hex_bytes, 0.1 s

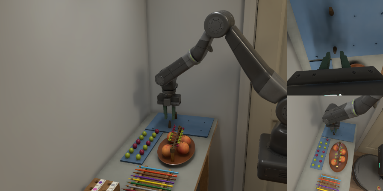R 102 633 1416, 1 100 0, 94 0 -35, 28. Camera 703, -2 34 94, 100 5 0

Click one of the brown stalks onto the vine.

8007FE868800800800BE6
